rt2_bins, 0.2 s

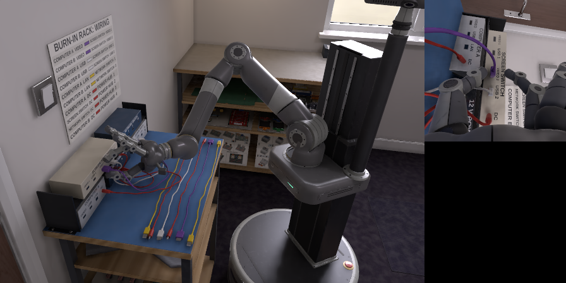R 753 -81 107, 98 20 4, -6 6 100, 37, tips 0 -30 176, 30 125 157, 0 30 178, -30 122 160. Base. Camera 812 855 756, -34 -78 -52, -92 38 3

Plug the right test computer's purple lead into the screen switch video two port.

0 128 128 128 128 128 128 193 128 131 128 128 128 128 128 119 128 128 129 127 128 128 128
